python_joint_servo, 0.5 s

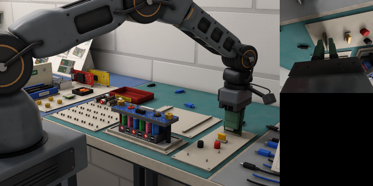R joints 27 64 59 0 57 67, 591 -273 842, -1 0 -100, -100 8 1, 16. Torso joints 515. Base. Camera -319 -603 1213, 78 56 -29, 58 -81 -1
arm.servo_j([0.474, 1.118, 1.030, -0.001, 1.004, 1.177])
arm.gripper.move(0.016)
torso.move(0.515)
base.move(0.000, 0.000, 0.000)

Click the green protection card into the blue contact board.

arm.servo_j([0.472, 1.130, 1.029, -0.001, 0.993, 1.188])
arm.gripper.move(0.000)
